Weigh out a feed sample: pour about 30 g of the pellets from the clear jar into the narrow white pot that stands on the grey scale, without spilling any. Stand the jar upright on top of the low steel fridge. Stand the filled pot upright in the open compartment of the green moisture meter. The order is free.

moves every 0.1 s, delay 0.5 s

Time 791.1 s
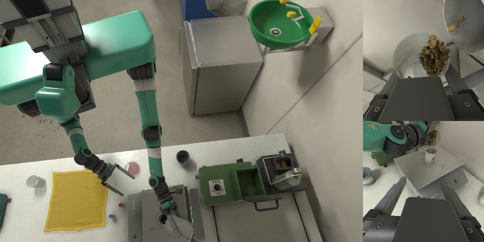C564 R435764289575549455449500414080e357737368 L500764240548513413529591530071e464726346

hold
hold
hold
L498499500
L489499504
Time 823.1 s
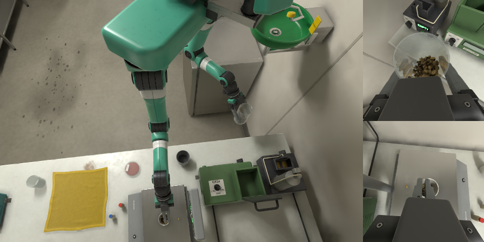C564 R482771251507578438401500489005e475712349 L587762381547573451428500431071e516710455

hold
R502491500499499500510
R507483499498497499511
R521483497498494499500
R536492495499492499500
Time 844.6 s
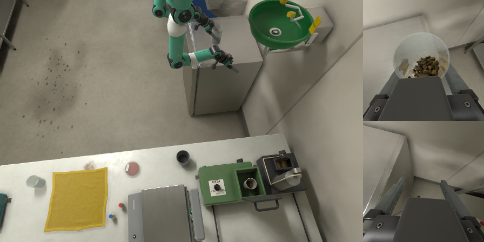C564 R589778488564574520531500405080e492726455 L566776553568573496494500400071e464724557

hold
L501505510500497500500
L502511522500493500500
L503520537499488499500
L503525547499484499500
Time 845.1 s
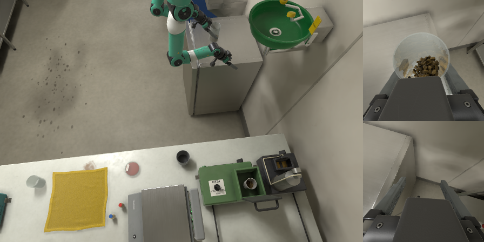C564 R588778492564574522533500406080e491726459 L563776557568573498497500400071e460724561

L502530554500482499500
L501531557500482500500
L501534557500482501500
L501536554500482501500
L501540547501484502500
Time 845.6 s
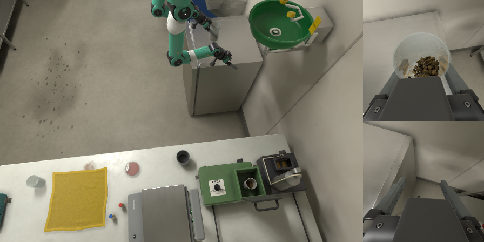C564 R588778492564574522533500406080e491726459 L564780565569573504506499400071e461724559

L501543538501487502500
L501541524
L501536513500496501500
L500528504
L499521501
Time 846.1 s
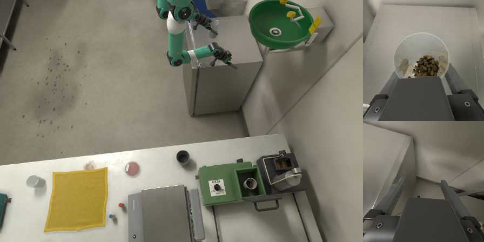C564 R588778492564574522533500406080e491726459 L565795590566573521532499405071e471726556

L499516500
L499512500
hold
L500503500
hold
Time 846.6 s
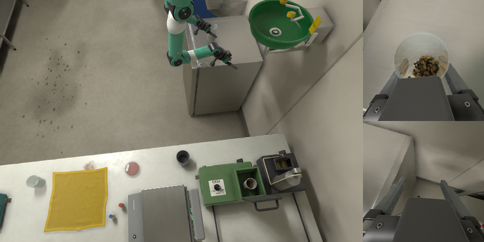C564 R588778492564574522533500406080e491726459 L566812598562573528541500409071e484727561

hold
hold
L500502499500500500510
hold
L500502500
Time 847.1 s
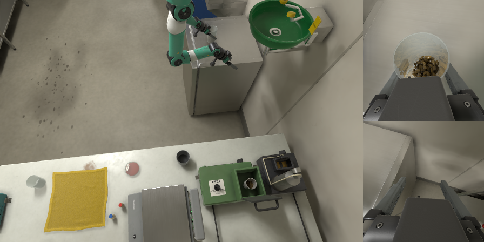C564 R588778492564574522533500406080e491726459 L565815598562573528541500409071e488726563

hold
L499500500
L495494497
L489487495
L481479492
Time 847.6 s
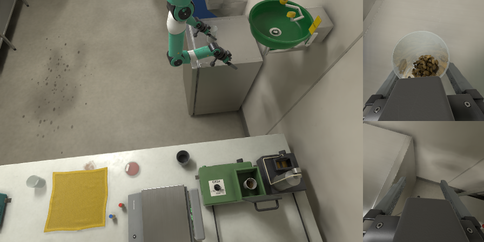C564 R588778492564574522533500406080e491726459 L565816598562573528541500409080e488726563

L476472489
L472465487501500498500
L469460486502500497500
L472464487502500496500
L479471490
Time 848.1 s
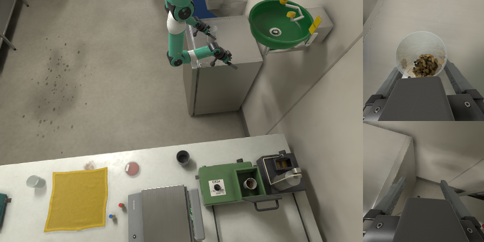C564 R588778492564574522533500406080e491726459 L563813597562573528541500409080e485727562

L488483494501500497500
hold
hold
hold
hold
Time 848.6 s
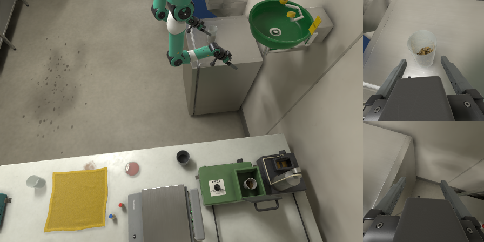C564 R587778492564574522533500406080e491726459 L551798591564571529541500409080e464725552

hold
hold
hold
hold
hold
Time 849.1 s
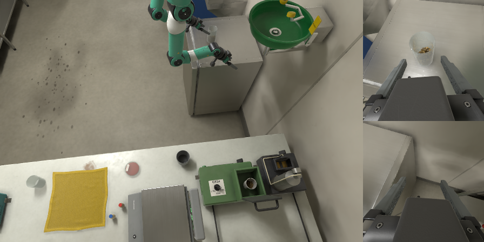C564 R588778493564574522533500406080e491726459 L549795590566569530541500409080e459723550

hold
hold
hold
hold
hold
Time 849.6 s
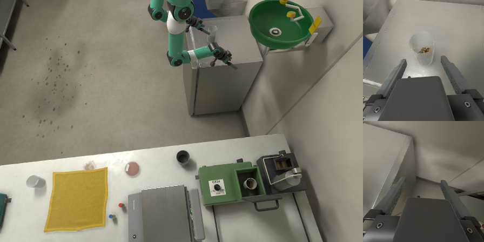C564 R588778492564574522533500406080e491726459 L549795590566569530541500409080e459723550

hold
hold
hold
hold
hold
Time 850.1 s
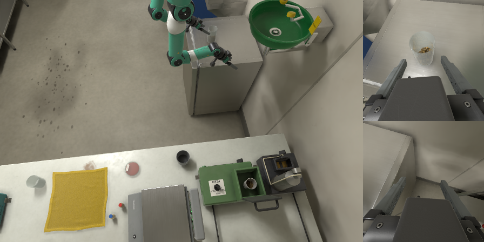C564 R588778492564574522533500406080e491726459 L549795590566569530541500409080e459723550

hold
hold
hold
hold
hold
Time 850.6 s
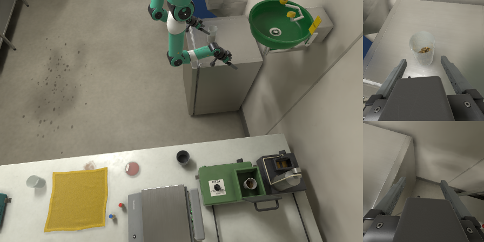C564 R588778492564574522533500406080e491726459 L549795590566569530541500409080e459723550

done
